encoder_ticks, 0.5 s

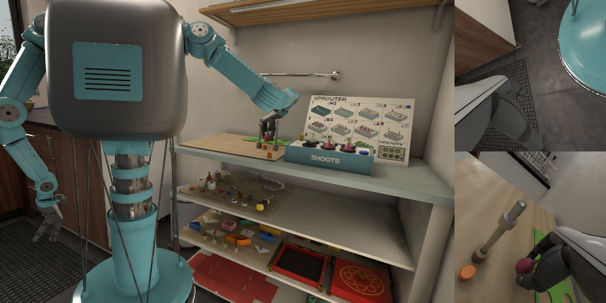R joints -20 48 43 85 86 -76 -67, 305 -574 815, 0 -1 -100, 85 53 0, 16, tips 15 25 124, 15 68 126, 7 44 67. L joints -17 27 -38 59 -10 -25 49, 28 340 444, -54 17 -83, -84 -1 54, 96, tips 15 12 123, 21 -106 124, 4 -106 125. Torso joints 293. Base. Camera -840 -263 1007, 97 -10 -23, -9 -100 4
1815,2590,2535,3019,3031,1180,1287,16,15,25,124,15,68,126,7,44,67,1857,2359,1621,2714,1932,1758,2608,96,15,12,123,21,-106,124,4,-106,125,293,0,0,2048

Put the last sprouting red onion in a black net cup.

1720,2622,2725,3123,3081,1067,1394,1,16,31,123,15,62,124,7,44,67,1859,2358,1620,2709,1932,1760,2608,96,15,12,123,21,-106,124,4,-106,125,294,0,0,2048
